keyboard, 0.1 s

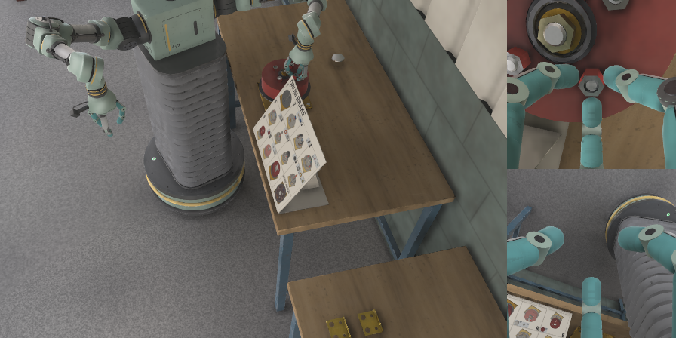R -470 1194 1090, 1 100 0, -16 0 99, 50, tips 0 -33 147, 28 16 147, -28 17 146. L 173 1366 1529, -12 99 8, 56 0 83, 24, tips 0 20 146, 18 -10 147, -17 -10 146. Base. Camera 1518, 0 80 61, 100 0 0

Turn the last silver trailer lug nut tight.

-
